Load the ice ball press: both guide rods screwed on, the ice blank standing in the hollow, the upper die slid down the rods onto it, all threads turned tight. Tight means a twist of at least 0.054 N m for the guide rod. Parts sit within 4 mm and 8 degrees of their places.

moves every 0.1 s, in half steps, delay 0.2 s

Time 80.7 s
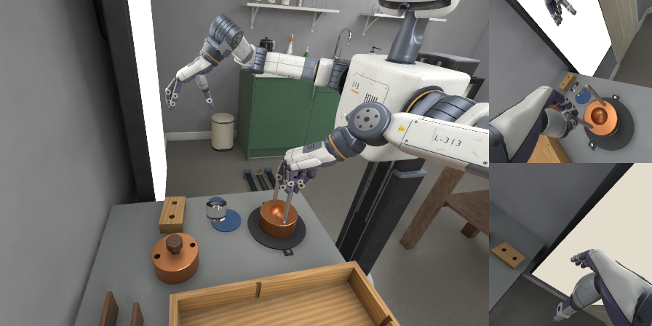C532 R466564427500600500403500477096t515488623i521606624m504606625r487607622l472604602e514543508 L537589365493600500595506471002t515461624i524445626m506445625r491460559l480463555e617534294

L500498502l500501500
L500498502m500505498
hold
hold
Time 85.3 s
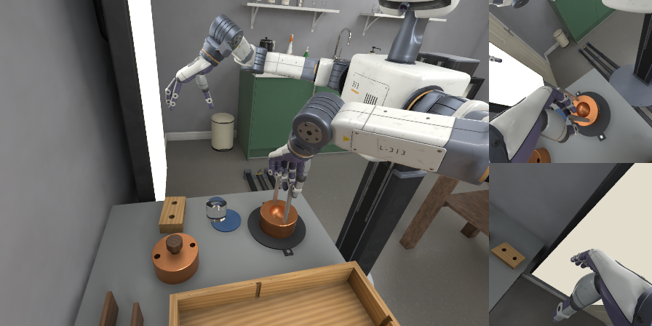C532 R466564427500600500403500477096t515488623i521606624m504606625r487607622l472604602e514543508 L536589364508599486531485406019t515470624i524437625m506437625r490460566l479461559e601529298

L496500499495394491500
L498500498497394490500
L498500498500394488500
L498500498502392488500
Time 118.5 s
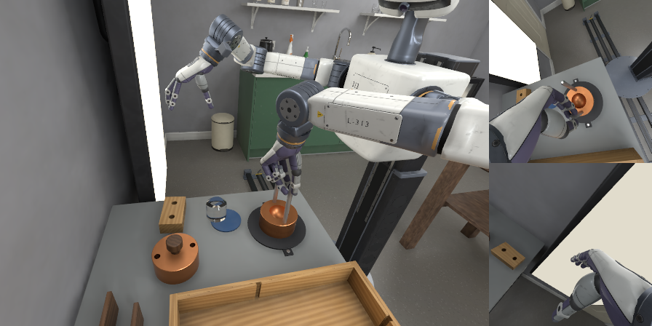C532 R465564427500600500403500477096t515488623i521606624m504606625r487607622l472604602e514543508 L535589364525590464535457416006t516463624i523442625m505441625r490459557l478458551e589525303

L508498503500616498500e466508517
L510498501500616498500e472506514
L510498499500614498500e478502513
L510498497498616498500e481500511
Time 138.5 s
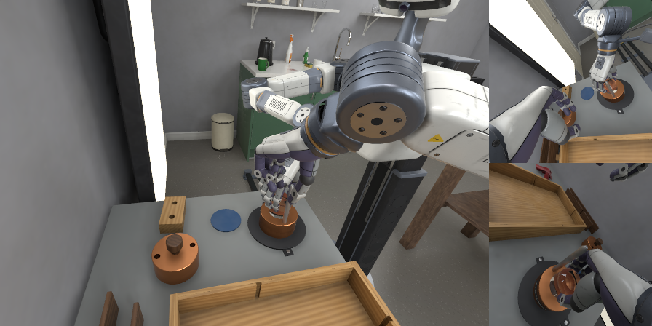C532 R534607374500600500434500425050t516514625i521579626m504579626r488570622l473572609e515564469 L522564330500600500556500417031t515476624i524430625m506430626r490460566l478461559e611534295

Rt500494500i500505500m500505500r500507500l500507500 L455530508500440500500
Rt500489499i500512499m500512499r500517500l500518499 L443536512500428500500t500511498i500493499m500489499
Rt499492500i500508500m500508500r500514500 L435542515500416500500i500497499e473482508
Rt499497500i500503500m500504500r500510500 L429546515500410500500
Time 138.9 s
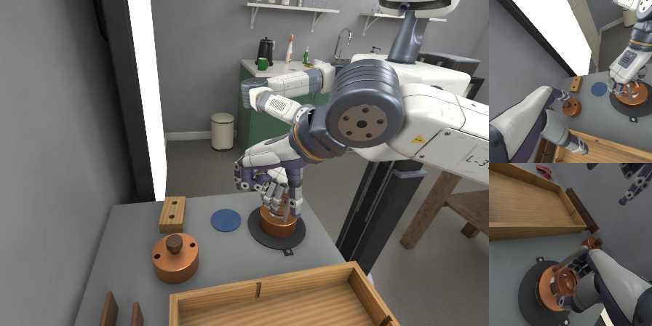C532 R534607374500600500434500425060t516508625i521584626m504583626r488576622l473579610e515564469 L515569331501600500580499440096t516508624i524397625m506395626r490460566l478461559e611535295

R498496500t499501500 L429544515500410502500
R500484500 L429544515498410502500
R500466500 L429544515498410502500
R500444502 L429546513498410500500e391474549
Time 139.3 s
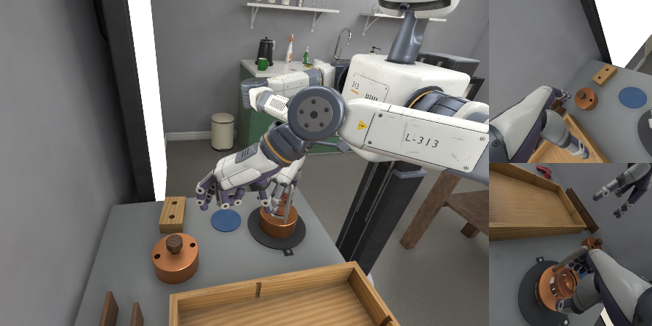C532 R534606374500600500434500425071t515503624i521590625m504590626r488589622l472592608e515564469 L501578334501600501600499498096t515512623i524395624m506394625r490460566l478461559e602531297

R500428502 L427546514498408500500e381480562
R500418500 L429546513498408500500e379490575
R498416502 L429546515498408500500e378504587
R489418511 L431546513498410500500e382520596
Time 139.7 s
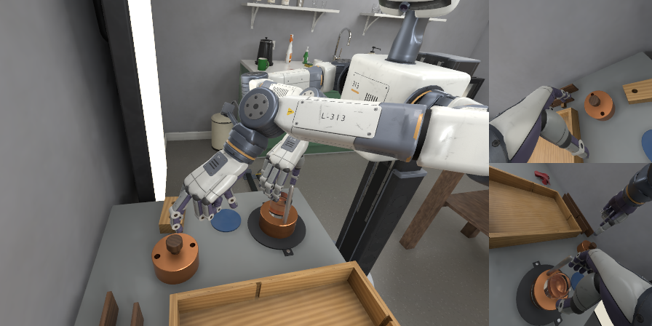C532 R534594374500600500434500425071t515504624i521589625m504590626r488590622l472592608e515558468 L487587337500600501582499558096t515512623i524394624m506394625r490460566l478461559e582526307

R479422525500504500500 L435546515498414500500e391530603
R462434549500516500500 L447546513498428500500
R449446569500526500500 L461544509498446500500
R437460585500532500500 L478542505500470500500
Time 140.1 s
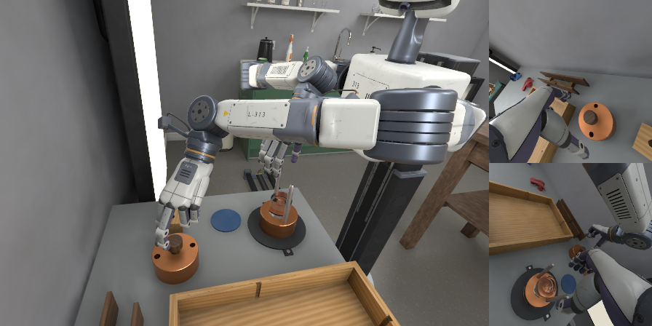C532 R531578377500600500433500426071t515504624i521589625m504590626r488590622l472592608e514549469 L473596340500600501533499594096t515512623i524394624m506394625r490460566l478461559e558530325

R431466590500532500500e492492578 L490538503
R429472590502530500500 L496522501
R433474588502530500500
R440476579500526500500 L500500500
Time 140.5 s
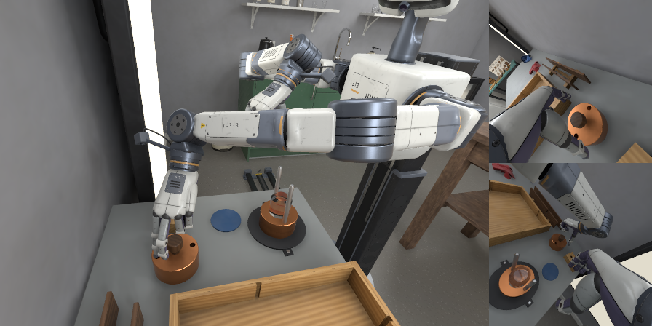C532 R518570395500600499418499442071t515504624i521589625m504590626r488590622l472592608e512544483 L469605341500600501515499599096t515512623i524394624m506394625r490460566l478461559e549537336

R450478567500522500500
R462484547502516500500
R474490530502510500500
R488496514 L500500498
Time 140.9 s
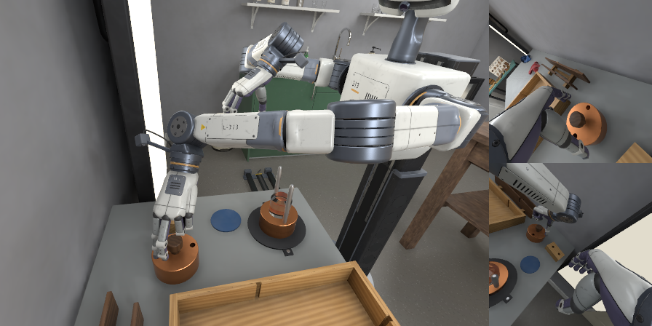C532 R506565410500600500409500458071t515504624i521589625m504590626r488590622l472592608e512543498 L469605341500600500515500599096t515512623i524394624m506394625r490460566l478461559e549537336

R497500504500502502500
hold
hold
hold
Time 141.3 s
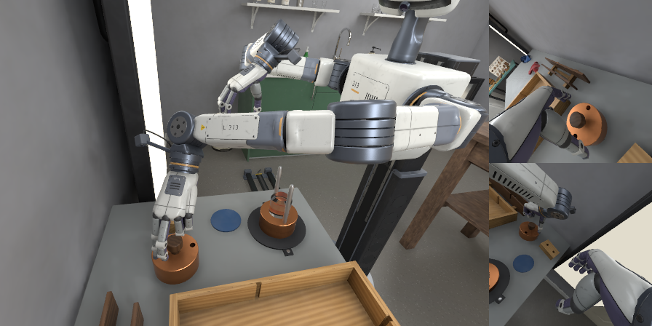C532 R504564413500600500408500461071t515504624i521589625m504590626r488590622l472592608e513542501 L469605341500600501515500599096t515512623i524394624m506394625r490460566l478461559e549537336

hold
Li499500500r500501505l500500502
Li498500500m499500500r499500526l502504515
Li498500500m498500500r496469552l499488540
Lm498500500r497443547l493454545
Li499500500r498437524l492434523
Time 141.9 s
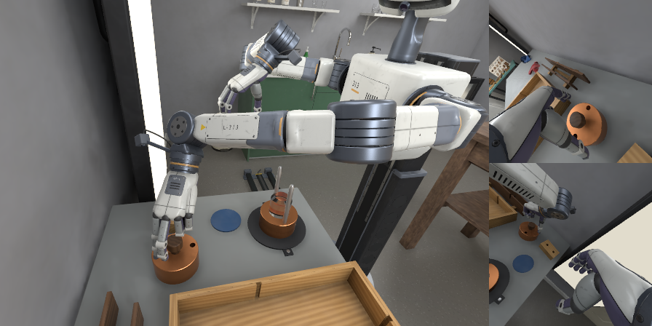C532 R504564413499600500408499461071t515504624i521589625m504590626r488590622l472592608e513542501 L469605341500600501515500599096t515512623i523394624m506394625r490462576l479463564e549537336

Lr501468504l493450500
Lr501486498l500482495
Lt500499500i500501500m500501500r500497499l501498499
L500502500t500489501i500512501m500512500r500509499l501513505
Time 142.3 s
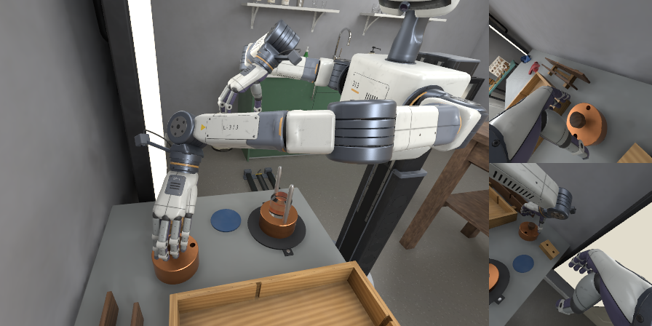C532 R504564413499600500408499461071t515504624i521589625m504590626r488590622l472592608e513542501 L469605341500600501515499599096t515512623i521394624m504394625r487399623l471402605e549537336

L500508500498498500500t500484501i500514501l500505503
L500512498t500485501i500513500m500512500r500511500l500507503
L500512498t500487500i500512500m500512500r500512500l501510502
L500512500t500487500i500512500m500512500r500512500l501512501
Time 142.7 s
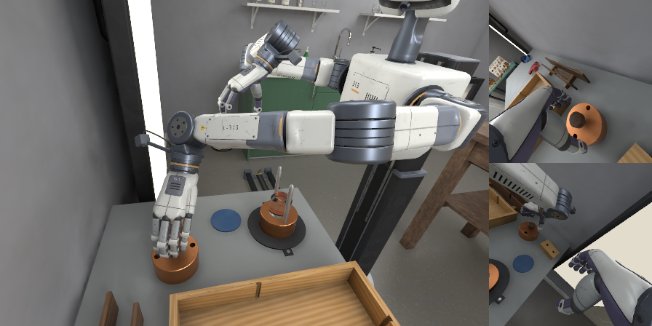C532 R504564413499600500408499461071t515504624i521589625m504590626r488590622l472592608e513542501 L469606341500600500515500599082t515502624i521406625m504404625r488405622l472407608e549538337

L500512500t500495500i500510500m500512500r500511500l500508499
L500512500t500496500i500505500m500505500r500505500
L500510500t500497500i500503500m500505500r500503500
L500510500
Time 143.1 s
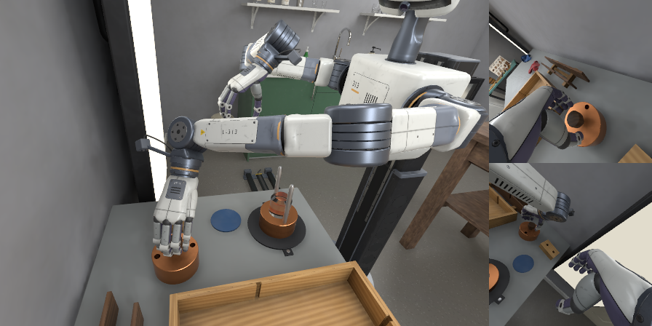C532 R504564413499600500408499461071t515504624i521589625m504590626r488590622l472592608e513542501 L469608341500600500514500599053t515487624i521421625m504418625r488419622l473420610e548539337

L500510500i500502500m500501500
L500512500t500490499i500506499m500503499
L500512500t500499500i500499500m500501500
L500512500i500498500
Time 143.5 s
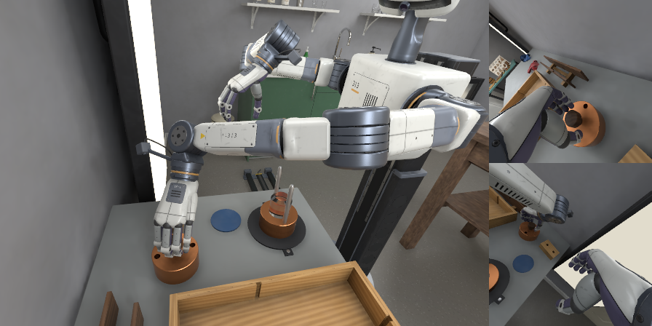C532 R504564413499600500408499461071t515504624i521589625m504590626r488590622l472592608e513542501 L469610341500600500514500599046t515484624i521424625m504423625r488422622l473421609e548540337

L500512500m500499500
L500512500
L500510500
L500510500
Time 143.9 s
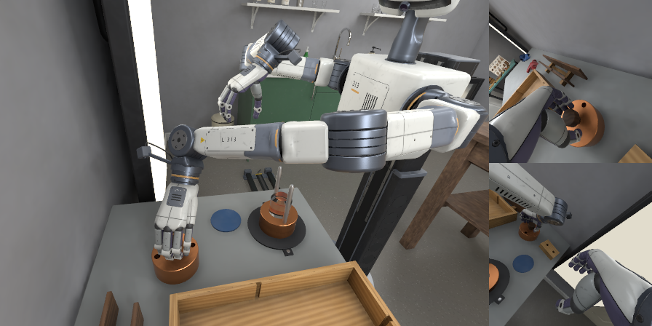C532 R504564413499600500408499461071t515504624i521589625m504590626r488590622l472592608e513542501 L469613341500600500514500599044t515483624i521424625m504424625r488422622l473421609e548542337

L500510500
L500508500
hold
L500502500
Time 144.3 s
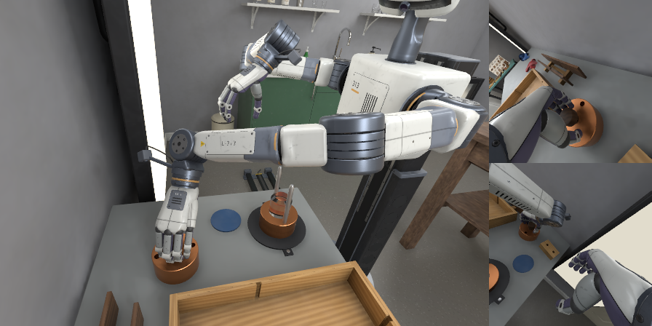C532 R504564413499600500408499461071t515504624i521589625m504590626r488590622l472592608e513542501 L469615341500600500514500599045t515483624i521424625m504423625r488422622l473421609e548543337

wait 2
Lt500492500i500507500m500507500r500507500l500508500
Lt500488500i500512500m500511500r500512500l500513500
Lt500488500i500512500m500511500r500512500l500513500
Lt500489500i500512500m500512500r500513500l500511500
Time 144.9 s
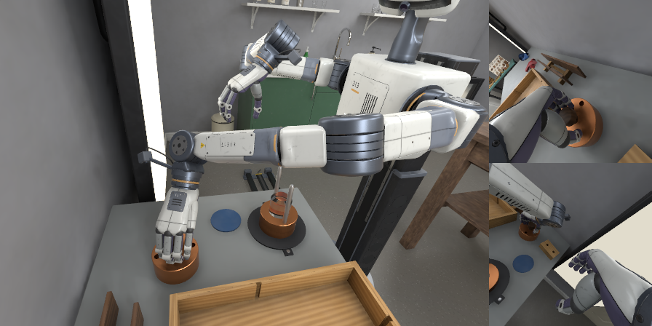C532 R504564413499600500408499461071t515504624i521589625m504590626r488590622l472592608e513542501 L469616341500600500514500599041t515481624i521425625m504425625r488424622l473423609e548543337

Lt500499499i500502499m500500499r500504500l500502500
Lt501487495i499507497m500501498
Lt503475490i499512495m500503497
Lt503472489i499515495m500507498
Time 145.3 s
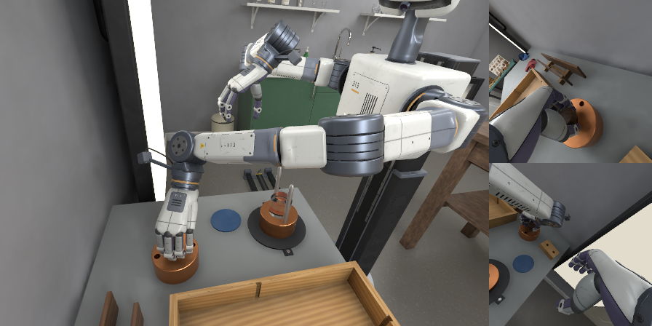C532 R504564413499600500408500461071t515504624i521589625m504590626r488590622l472592608e513542501 L469616341500600500514500599023t515472624i521434626m504434625r488438622l472437609e548544337

L500492500500500500500t503475490m500507498
L500476498t503474489i499517494m500509497r500502500l500502500e498482502
L500458498i499517495
R502498502 L500438500t502475490m501509497
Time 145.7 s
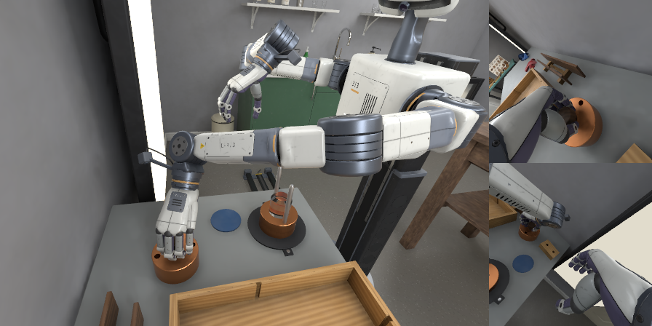C532 R504564413499600500408500461071t515504624i521589625m504590626r488590622l472592608e513542501 L469616341500600500514500599018t516468623i521435625m504434625r488437622l472435609e547544338

L502424502
L502422502500504500500
L502426502500510500500
L502426500500520500500e518460482
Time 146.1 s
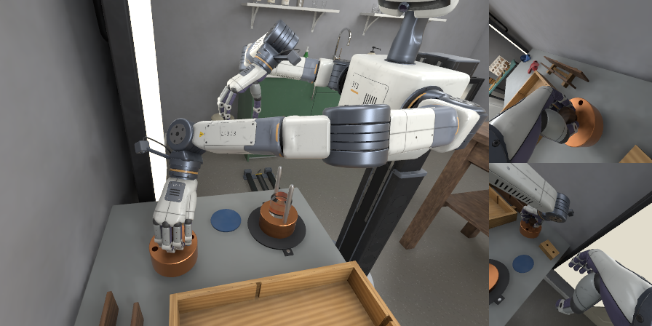C532 R504564413499600500408500461071t515504624i521589625m504590626r488590622l472592608e513542501 L469607341500600500514500599018t516467623i521435625m504434625r488439622l472437609e548538337

L502422502500530500500e525454476
L506418503500536500500e531452472
L511422507500540500500e534458467
L517428508500538500500e540462464
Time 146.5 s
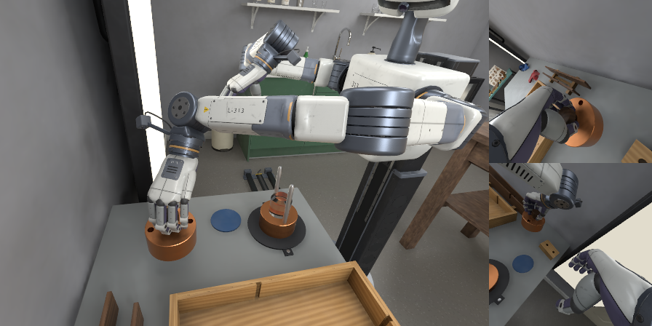C532 R503564413500600500408500461071t515504624i521589625m504590626r488590622l472592608e513542501 L469593340500600500527500596018t516467623i521435625m504434625r488439622l472437609e552531333

L522434511500538500500e540470464
L526440513500538500500e540472466
L528444516500538500500e542474466
L535450520500538500500e544478466
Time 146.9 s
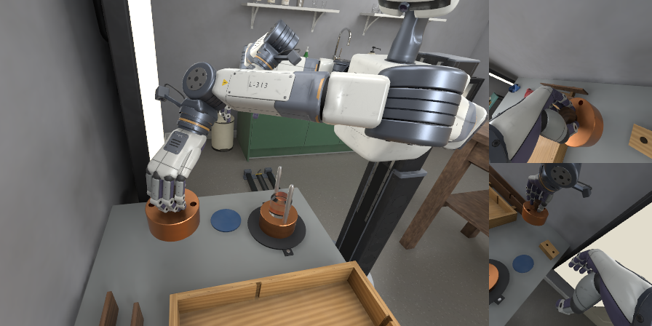C532 R504564413499600500408500461071t515504624i521589625m504590626r488590622l472592608e513542501 L472580342501600500552500586018t516467623i521435625m504434625r488439622l472437609e559523326

L541456521502538500500e546484464
L545462522502538500500e548488463
L550468526500538502500e548492465
L554474529500536500500e546496468
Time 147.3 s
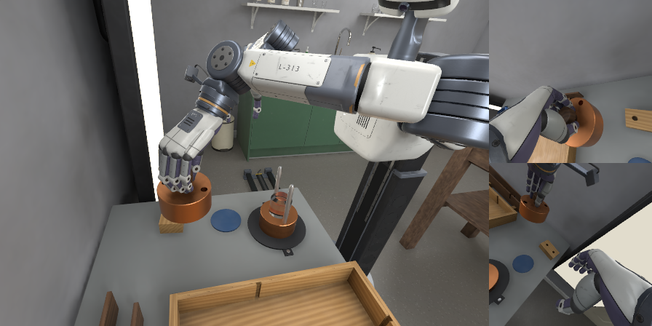C532 R504564413499600500408500461071t515504624i521589625m504590626r488590622l472592608e513542501 L478571345501600500573499568018t516467623i521435625m504434625r488439622l472437609e568519319

L561478532500536500500t501476490i500518494m500510496e548500467
L565482534500538500500e550502467
L569488535500538500500e550506467
L571490537502538500500e548510469
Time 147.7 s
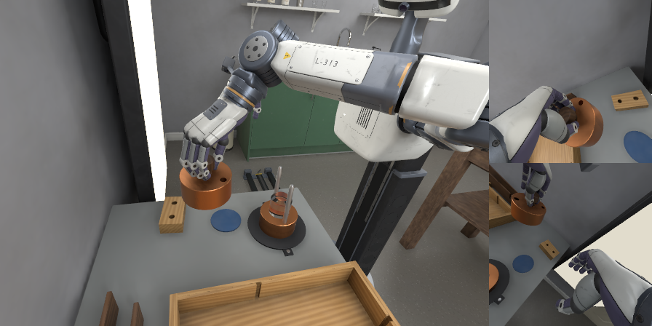C532 R504564413500600500408500461071t515504624i521589625m504590626r488590622l472592608e513542501 L489567351500600500588499547018t515467623i521435625m504434625r488439622l472437609e578518312

L572490539502538500500e547508474
L571492537500538500500e547510476
L571492537500538500500e545510478
L571492537500538500500e544510480
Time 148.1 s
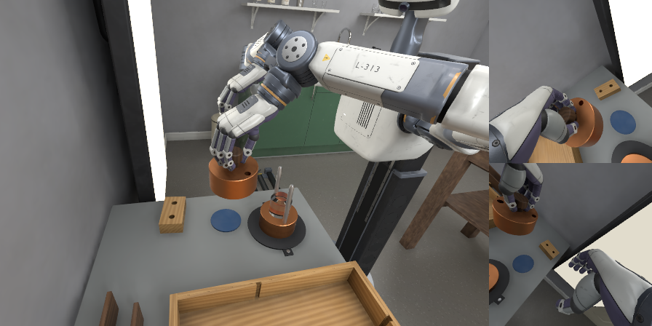C532 R504564413499600500408500461071t515504624i521589625m504590626r488590622l472592608e513542501 L503566358500600501598500521017t514467623i522435625m503434625r488439622l472437609e588520305

L571492537500538500500e540512483
L571494537500538498500e538514483
L570494537502538498500e536512485
L565492536502536500500e535510487
